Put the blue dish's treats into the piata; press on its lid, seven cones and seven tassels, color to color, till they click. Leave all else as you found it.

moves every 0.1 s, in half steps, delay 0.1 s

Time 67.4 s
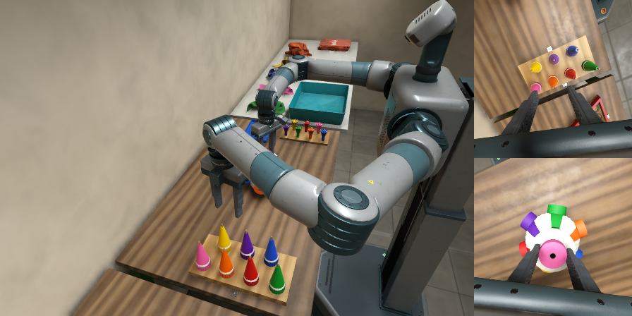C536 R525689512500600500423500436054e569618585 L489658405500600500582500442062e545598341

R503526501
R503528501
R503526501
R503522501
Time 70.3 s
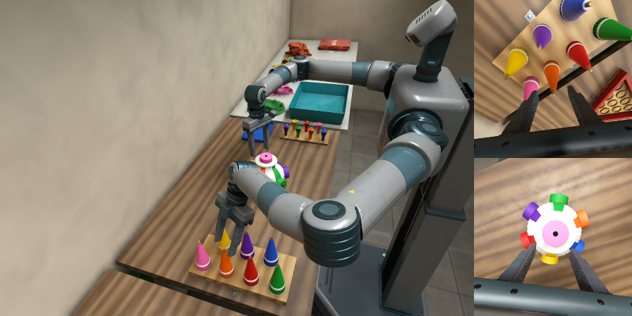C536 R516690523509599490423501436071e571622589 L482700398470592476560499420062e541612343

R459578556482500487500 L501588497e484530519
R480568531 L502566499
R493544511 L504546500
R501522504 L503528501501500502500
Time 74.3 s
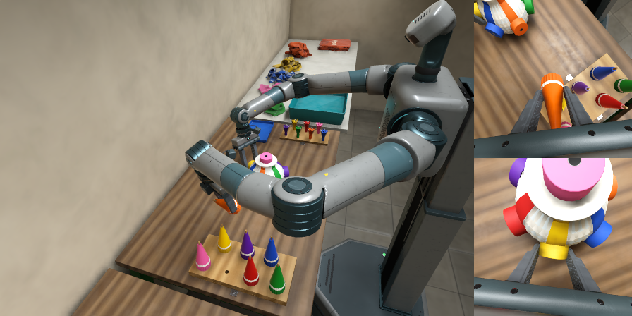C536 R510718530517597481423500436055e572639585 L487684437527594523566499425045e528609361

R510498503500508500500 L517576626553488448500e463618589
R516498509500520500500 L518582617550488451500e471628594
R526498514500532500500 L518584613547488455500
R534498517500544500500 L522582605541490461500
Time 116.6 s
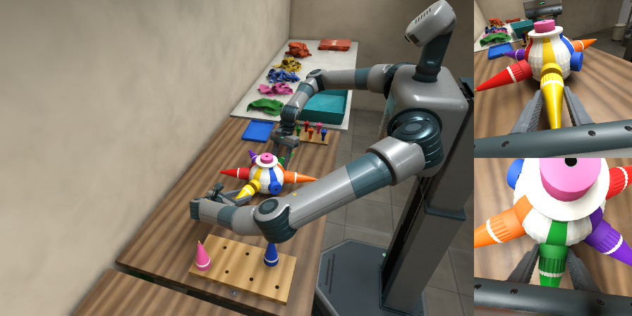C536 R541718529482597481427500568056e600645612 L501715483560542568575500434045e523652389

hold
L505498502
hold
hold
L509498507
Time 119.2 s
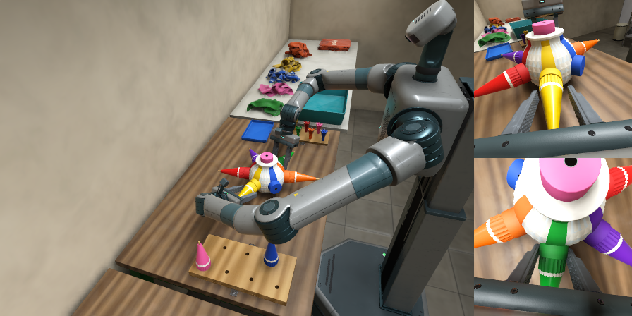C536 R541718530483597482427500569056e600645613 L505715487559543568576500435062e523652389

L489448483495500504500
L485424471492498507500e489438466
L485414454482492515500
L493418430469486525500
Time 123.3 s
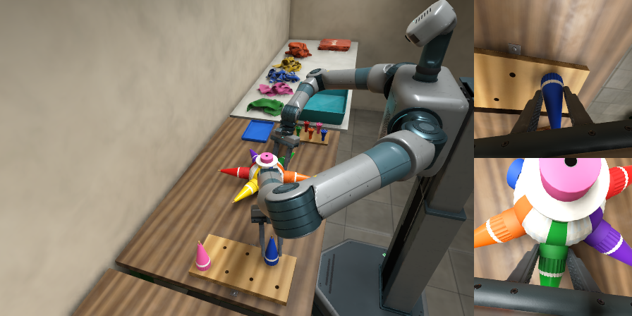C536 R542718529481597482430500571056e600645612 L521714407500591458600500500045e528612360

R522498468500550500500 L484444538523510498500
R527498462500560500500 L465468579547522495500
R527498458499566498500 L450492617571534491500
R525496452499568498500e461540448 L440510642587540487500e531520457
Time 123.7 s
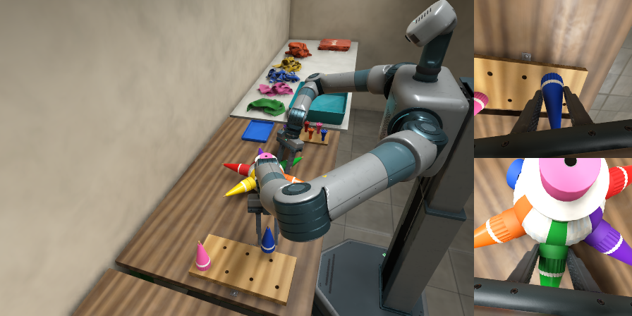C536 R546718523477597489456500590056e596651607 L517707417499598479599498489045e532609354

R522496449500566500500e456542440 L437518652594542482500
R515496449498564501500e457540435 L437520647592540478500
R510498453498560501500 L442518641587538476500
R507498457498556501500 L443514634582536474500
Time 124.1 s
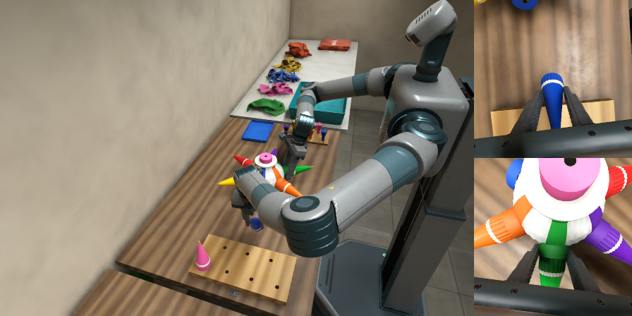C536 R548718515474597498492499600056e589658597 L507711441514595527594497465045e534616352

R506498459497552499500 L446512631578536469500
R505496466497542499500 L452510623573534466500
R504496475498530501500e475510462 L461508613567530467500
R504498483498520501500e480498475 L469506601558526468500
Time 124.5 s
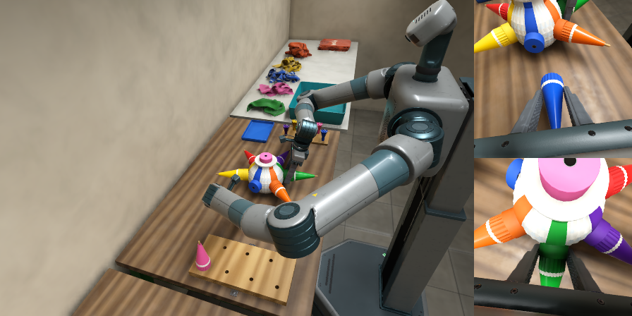C536 R548718509475597505518499598056e584663587 L498713461539572557584497446045e527632365

R505496490498514501500e484492487 L480504595550524469500
L497504595545520471500
R505496496 L513506593536518476500
L521506573524512485500
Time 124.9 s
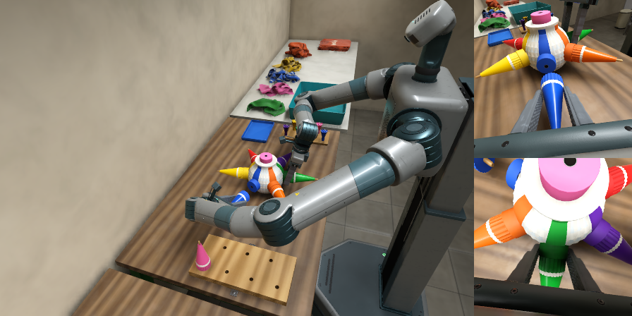C536 R548718508475597507524499597056e582662585 L496715476558547567576499435045e522648387

L521502545
L515500522
hold
hold
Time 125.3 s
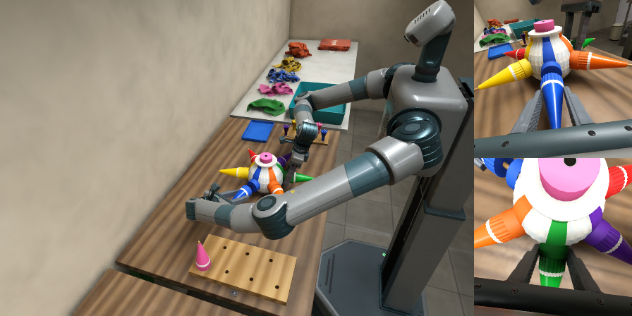C536 R548718507475597507524499597056e582662585 L498715482561542567574500433045e522652393

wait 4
L504496500
hold
hold
L504496500
L507498502498498501500
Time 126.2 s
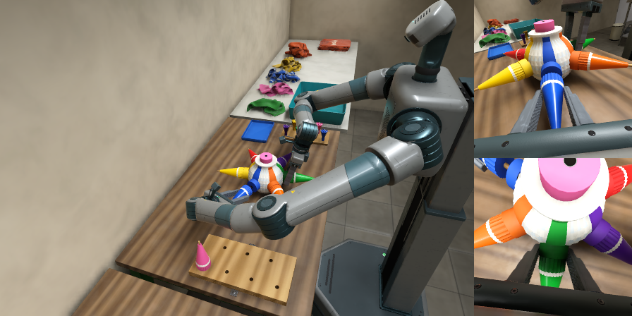C536 R548718507475597507524499597056e582662585 L498715482561542567574500433045e522652393

L510498505
L514498508497498499500
L515498512
L519498516
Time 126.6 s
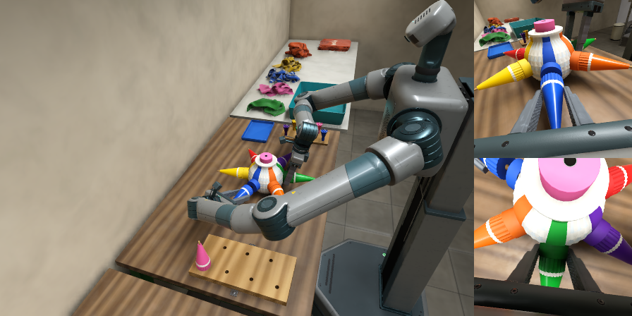C536 R548718507475597507524499597056e582662585 L499715483560542567575499433045e522652391

L520496518
L516496513
hold
hold
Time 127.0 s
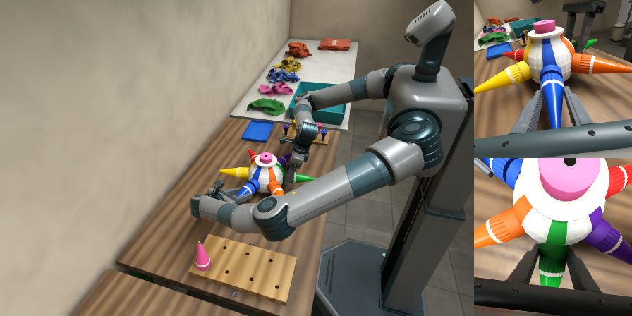C536 R548718507475597507524499597056e582662585 L502715485560542567575499434045e522652391

hold
L511496511
L518496519
L524496525
L527496526
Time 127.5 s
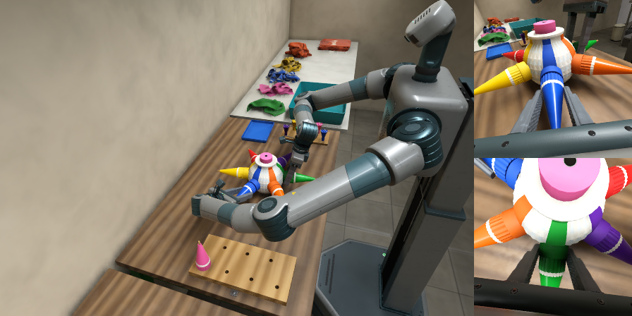C536 R548718507475597507524500597056e582662585 L503715487560543567575499434045e522652391

L533496532e497500510
L536498534
L533498531502502499500
L529498521
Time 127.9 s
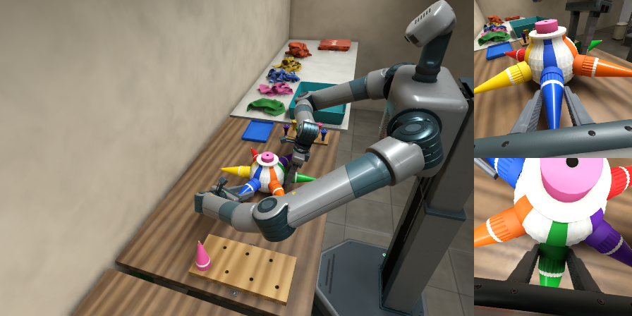C536 R550718508476597507526499597056e582663586 L504715489559544568576499435046e522651390

L517498506
L508498493
L505498490
hold
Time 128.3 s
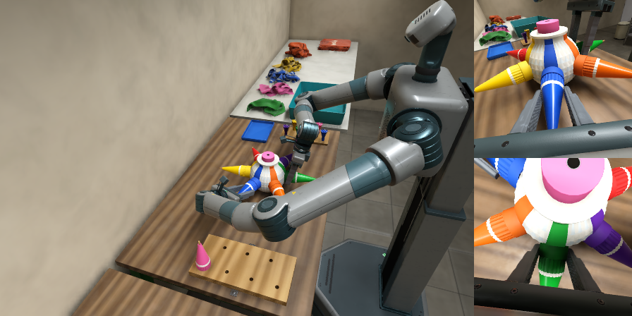C536 R550718508476597507525499597055e582662585 L504715489559543568576499435046e522651390

hold
hold
hold
R495498498499498503516 L508496499502504499516
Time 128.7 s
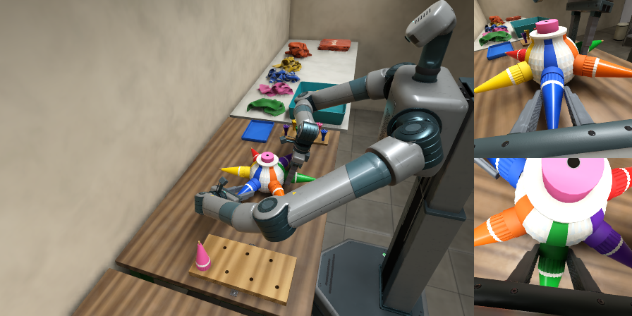C536 R549718508476597507525499597055e582662585 L504716489559543568576499435046e522652390

hold
hold
R503498501
hold
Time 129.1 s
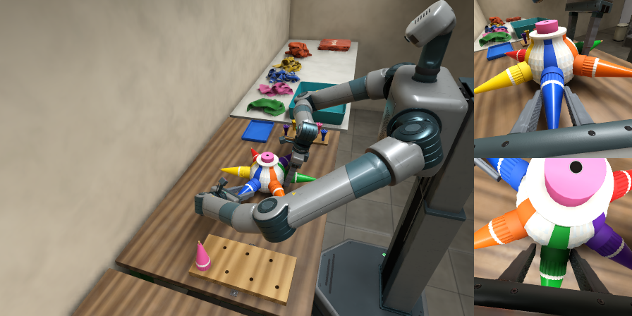C536 R548718507475597506524500597071e582662585 L504716488559543568576499435046e522652390

hold
R503496501 L502496499
R504484500e489474506 L496482495497502503500
R506466500e479452508 L491464486493502505500
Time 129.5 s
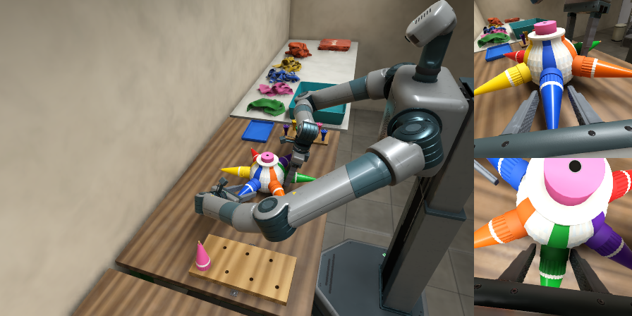C536 R548718507475597506524500597071e582661585 L504715488560542568575499434062e522651391

R511440500e469428509 L479444467487502511500
R516420503499498498500e466408513 L468434442481504518500
R521408518499490496500e480400531 L453442409474508527500
R524410540498480490495 L443460380466514534500
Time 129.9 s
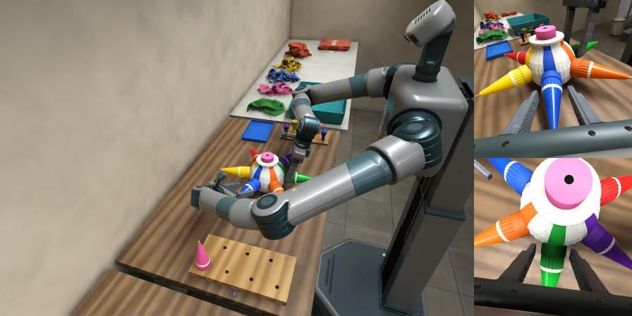C536 R550708507475597506523500597071e577648587 L500707482558552563574500433062e521640384

R527432578497464482500 L435480360461516538500
R527458612499448475495 L430490351458518543500e498418467
R526484640500436470500 L428494346459518545500e503426463
R525498653501430468495 L426494342460520547500e509426460
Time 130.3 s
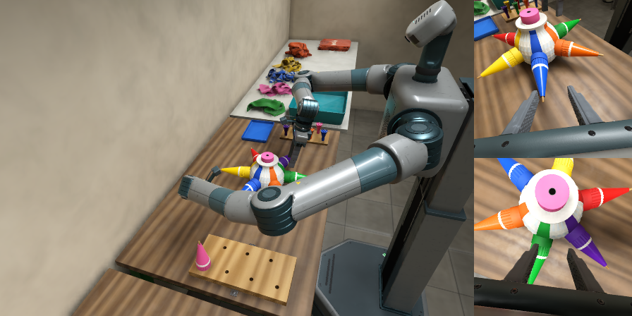C536 R553698520484599501501499600061e587636604 L489704459549575545568500426062e521626377

R523506660505428468500 L424494341460520547500e514436458
R522510663509428467497 L422492341461520549500
R523512666514426469500 L422490341461518551500
R522510669517426470500 L421492346463518550500
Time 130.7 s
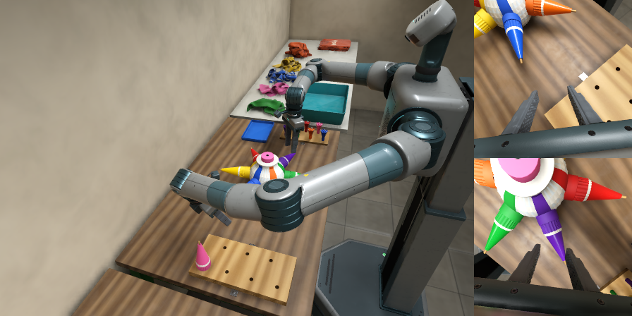C536 R557699547503600502462500592053e602630618 L476703433529593522559500419062e524617368

R521510671519426471500 L427504356468518546500
R519508672522426473500 L436524374473516542500
R517508673525426476500e541476525 L457548414481510530500
R516508673528426479500e541474523 L476564451489506517496
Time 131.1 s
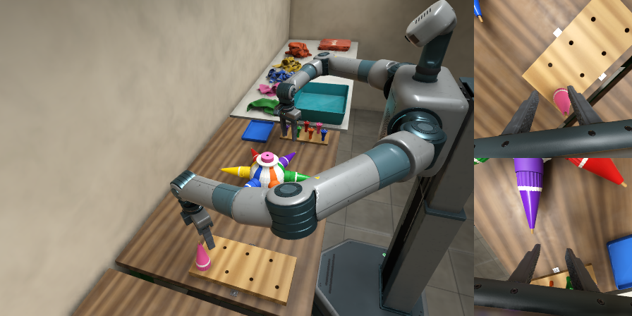C536 R560701575515598516427500568053e611626624 L464705410505600503551500414062e529615360

R512510675530426484500e548476525 L491568482
R510516671531428486500 L498558494
R510532654526440490500 L502544499499500503500
R510548631521454494495 L502526499
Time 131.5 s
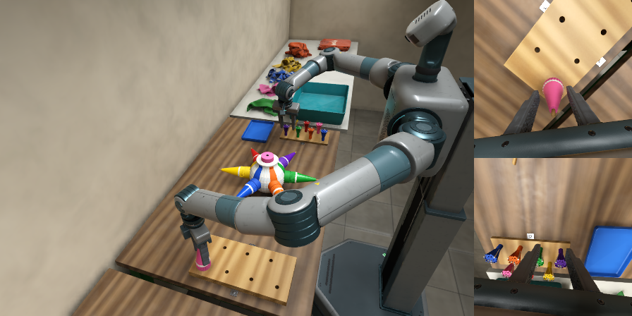C536 R562704603514592537406500534053e620623629 L462716406501600500550500413058e528619361

R510558595514472497500 L502514499
R508556561508484499500
R504542533
R503528518
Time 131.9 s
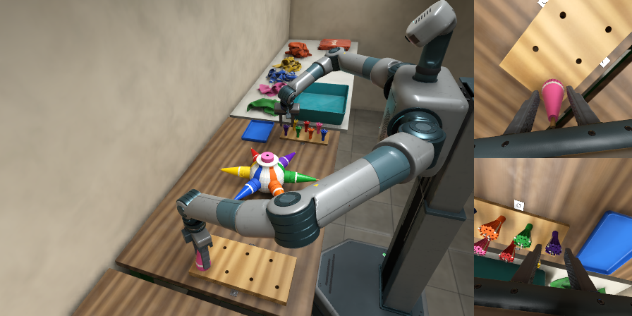C536 R563713618509589545402501518048e626626630 L462718406500600500550500413058e528620361

hold
hold
hold
hold
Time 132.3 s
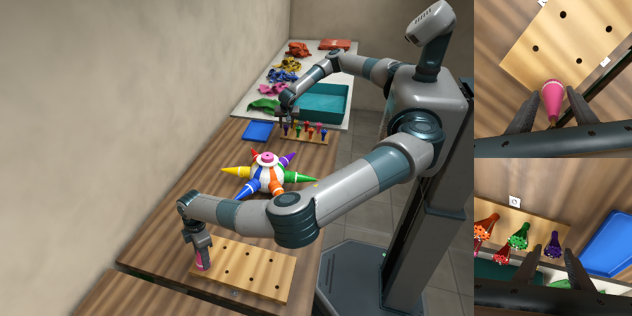C536 R563715620509588546402500517048e626627630 L462719406500600500550500413058e528620361

hold
hold
R501500497
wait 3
L504498500500500500495
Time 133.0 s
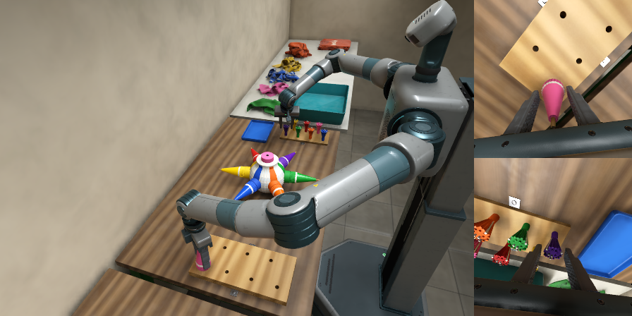C536 R563715620508588546402500517048e626627630 L462719406500600500550500413058e528620361

hold
L503498501500500500495
L502498499e495498508
L502498499500500500495e496494508
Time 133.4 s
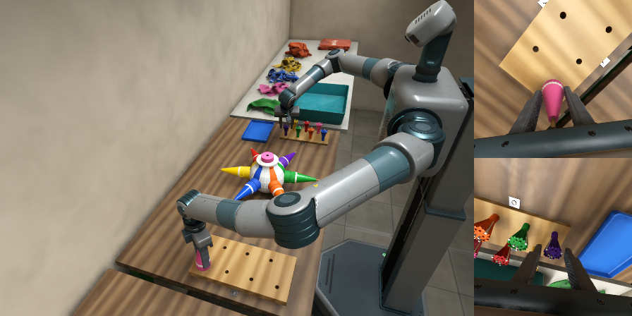C536 R563715620508588546402500517048e626627630 L462719406500600500550500413048e528620361

hold
L502492499
L502474499
L503448501500500500497
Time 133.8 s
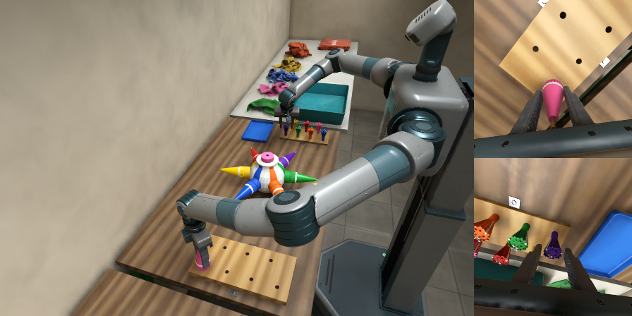C536 R563715620509588546402500517048e626627630 L462718406500600500550500413045e528619361

L507430508
L514424520500502500500
L532424552500506500500
L552424583500508500500
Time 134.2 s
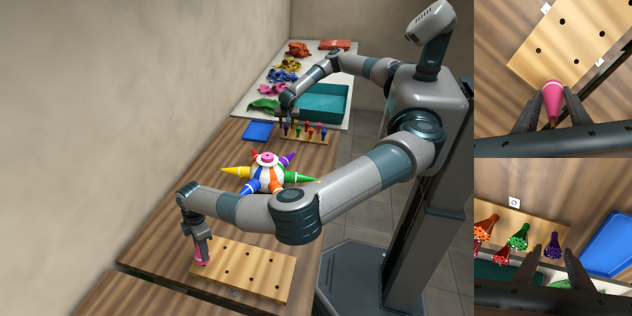C536 R563715620509588546402500517048e626627630 L463708408500600500549500413045e529614359

L569432611500512500500e484464527
L579438626500514500500
L584444633500514500500
L584446635499514498500
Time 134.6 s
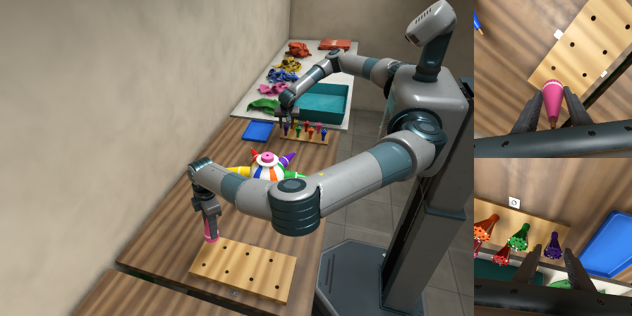C536 R563716620509588546402500517048e626627630 L474697426499600500543500410045e527608363

L586448634499514498500
L584448635501514497500e467466576
L586450634502514499500
L584448635502514499500
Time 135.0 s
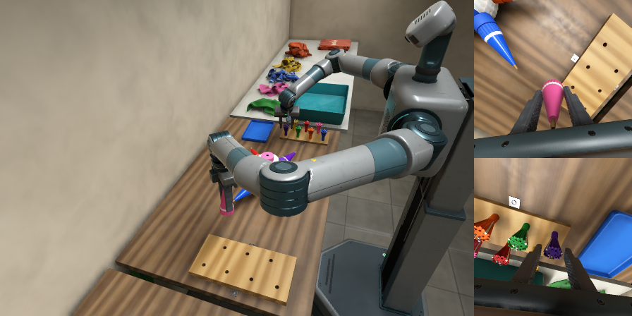C536 R563715620509588546402500517048e626627630 L487689448500600499536500407045e522603374

L586450634500514500500
L584450635500514500500
L584448635500514500500e474468614
L584448635502514499500e481460620
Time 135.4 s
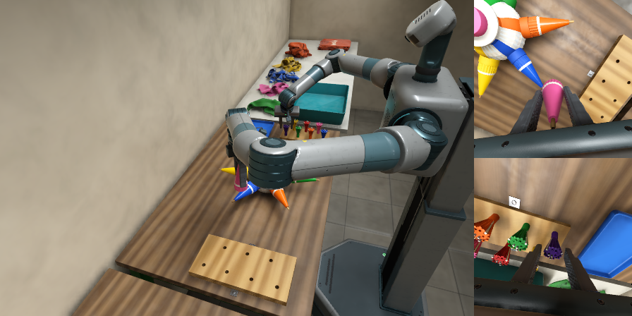C536 R563715620509588546402500518048e626627630 L499681468499600499530500404045e518599386

L586448634502514499500
L586450634501514497500
L584450633500514500500
L582458629500512500500
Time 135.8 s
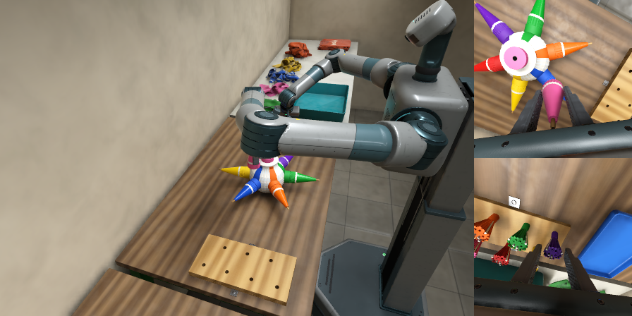C536 R563716620509588546402500518048e626627630 L514672494500600499521500402045e515591412

L571484610502512499500
L557512583e505508594
L533526549502506499500e503514559
L517526522
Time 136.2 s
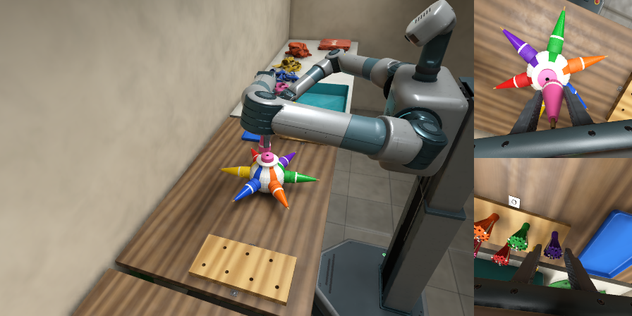C536 R563716620508589546402500518048e626627630 L525670512500600499515499401045e516590429

L507516506
hold
L501500497500500500506
L501498497500500500500
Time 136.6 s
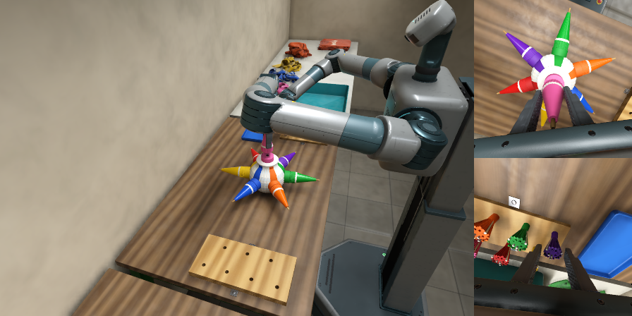C536 R563716620508588546402500517048e626627630 L526673514500600500514500401046e516591430

hold
hold
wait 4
L500500494
hold
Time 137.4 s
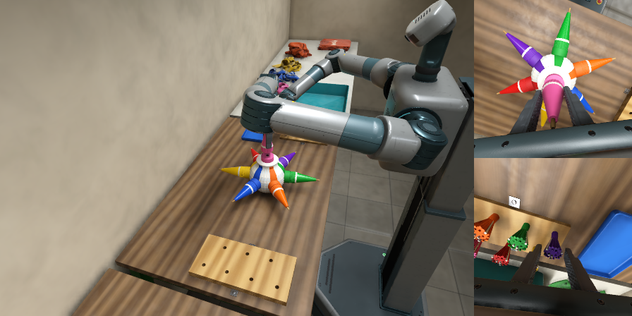C536 R563716620508589546402500517048e626627630 L526673514500600500514500401046e516591430

hold
hold
hold
L505500496
L507504495
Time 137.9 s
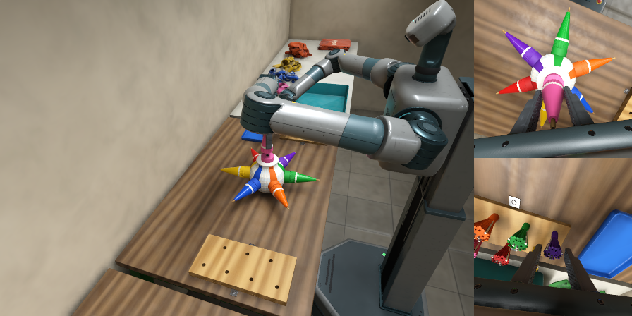C536 R563716620508589546402500517048e626627630 L526673513500600500514500401046e516591430

L507510495
L504514494
L502518495
L501518497
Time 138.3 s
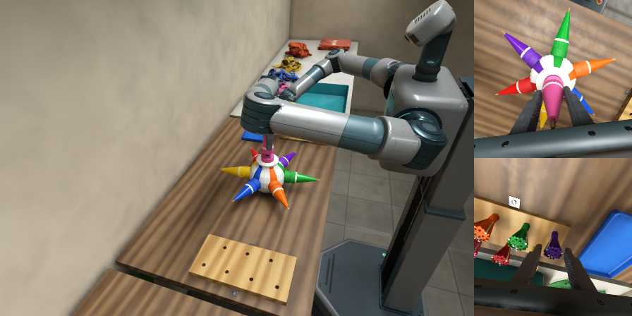C536 R563716620508589546402500517048e626627630 L527675513500600500514500401046e515593430

L501514497
hold
hold
hold
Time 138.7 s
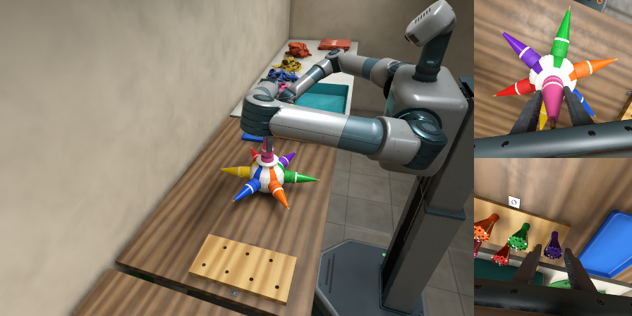C536 R563716620508589546402500517048e626627630 L527678513500600500514500401046e515594430

hold
L501508497
L501516497
L501526497
L501526497
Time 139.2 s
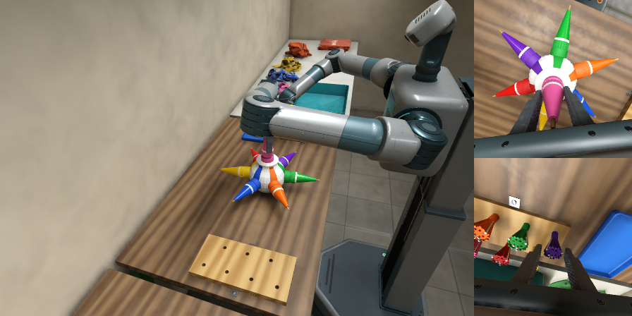C536 R563716620508589546402500517048e626627630 L527679513500600500514500401046e515595430

L501520497
hold
L501512497
L501506497
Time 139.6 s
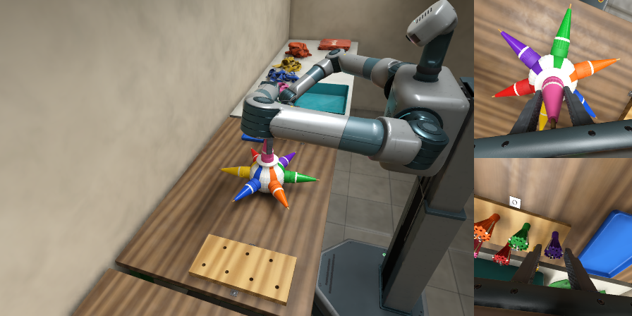C536 R563715620508588546402500517048e626627630 L527680513499600500514500401046e515596430

hold
L501504497
hold
hold
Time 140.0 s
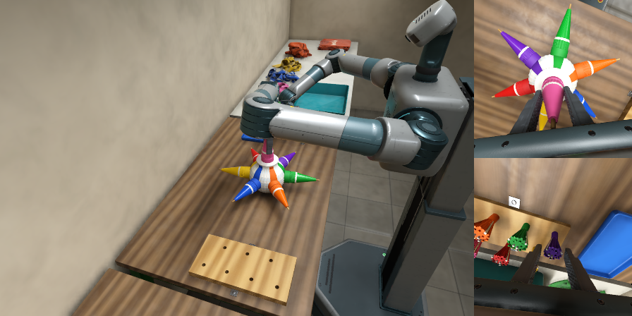C536 R563716620508589546402500517048e626627630 L527680513500600500514500401046e515596430

L501498497
hold
hold
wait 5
L501498497500500500516
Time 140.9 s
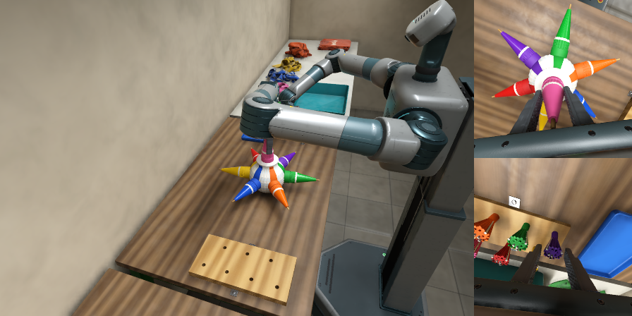C536 R563716620508589546402500517048e626627630 L527680513500600500514500401046e515596430

hold
hold
hold
L499500496
L483502494
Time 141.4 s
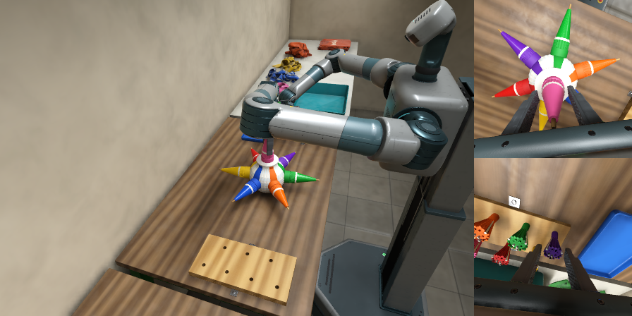C536 R563716620508589546402500517048e626627630 L527680513500600500514500401062e515596430

L462504491
L436506488
L415510489501504497509
L408530498503514490500
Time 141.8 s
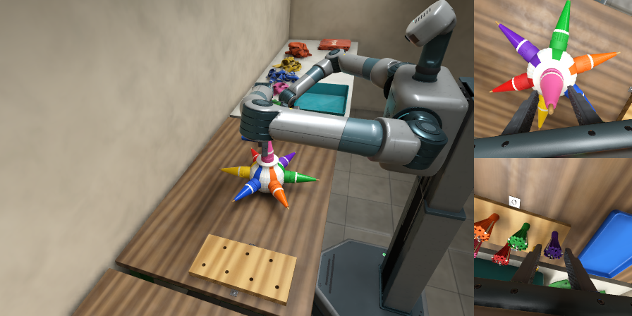C536 R563716620508589546402500517048e626627630 L518681512500600500514500401071e514598428

L412554509502526482500
L430586524500540472500
L446602533498548467500
L463598533499546468500
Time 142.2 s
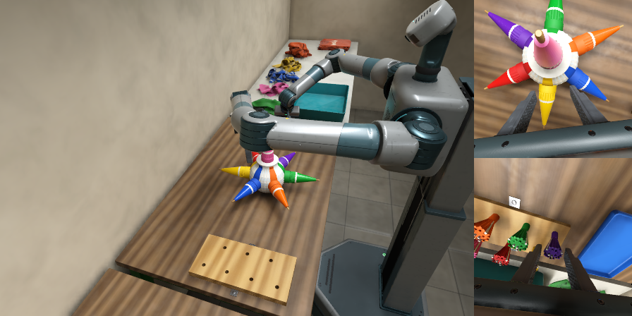C536 R563716620508588546402500517048e626627630 L504693515514599498494499400071e514611434

L476580528499538475500
L488548515499524485500
hold
hold
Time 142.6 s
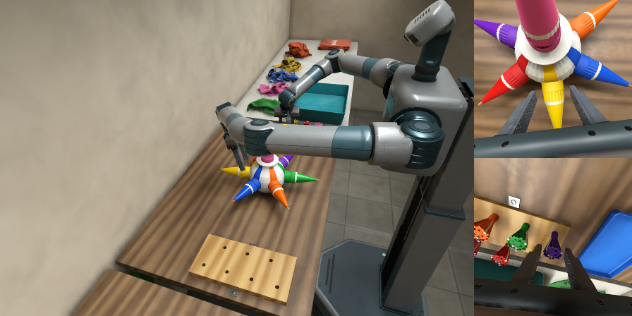C536 R563716620508589546402500517048e626627630 L501703519526596494478500403071e516621445

hold
hold
hold
hold
R501498497500500500495
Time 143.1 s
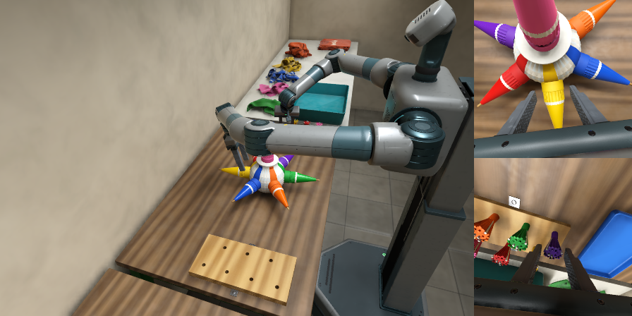C536 R563716620508589546402500517048e626627630 L501703519525597494477500403071e516621445

hold
R501498497502500499495 L501498497
hold
R501498497500500500496
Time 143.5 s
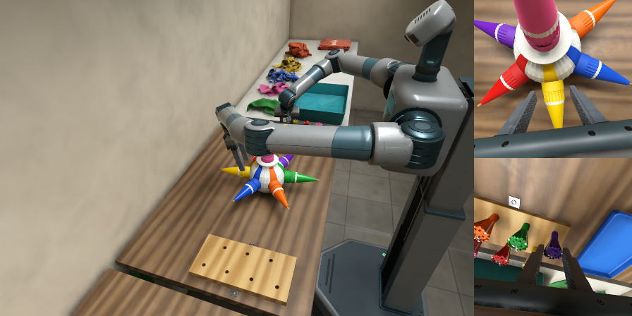C536 R563716620509588546402501517039e625627630 L501703519525597494477500403071e516621445

hold
R502490499501500502497 L503500497
R501468497 L503510497
R501448497500500500500 L505524496
